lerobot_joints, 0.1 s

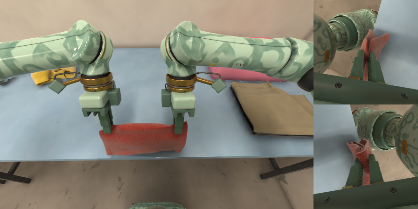R joints 99 24 -85 111 152 -119 38, 352 -60 154, -37 -2 -93, -93 -2 38, 13. L joints 99 39 -85 118 154 -121 34, 353 136 155, -38 -1 -92, 92 1 -38, 9. Torso joints 257. Base. Head 0 52. Camera 174 0 485, 62 0 -79, 0 -100 0
{"right_j1.pos": 98.5, "right_j2.pos": 23.6, "right_j3.pos": -84.9, "right_j4.pos": 110.8, "right_j5.pos": 151.8, "right_j6.pos": -119.4, "right_j7.pos": 38.4, "right_grip.pos": 12, "left_j1.pos": 98.8, "left_j2.pos": 38.7, "left_j3.pos": -84.9, "left_j4.pos": 118.0, "left_j5.pos": 153.7, "left_j6.pos": -120.6, "left_j7.pos": 33.7, "left_grip.pos": 9, "t1.pos": 257.4, "forward.pos": 0.0, "left.pos": 0.0, "turn_left.pos": 0.0, "pan.pos": -0.1, "tilt.pos": 51.9}

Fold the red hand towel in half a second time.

{"right_j1.pos": 95.5, "right_j2.pos": 22.0, "right_j3.pos": -86.9, "right_j4.pos": 100.5, "right_j5.pos": 157.3, "right_j6.pos": -122.5, "right_j7.pos": 32.3, "right_grip.pos": 8, "left_j1.pos": 96.5, "left_j2.pos": 35.9, "left_j3.pos": -87.7, "left_j4.pos": 107.3, "left_j5.pos": 159.1, "left_j6.pos": -124.4, "left_j7.pos": 28.0, "left_grip.pos": 5, "t1.pos": 257.2, "forward.pos": 0.0, "left.pos": 0.0, "turn_left.pos": 0.0, "pan.pos": -0.1, "tilt.pos": 51.8}
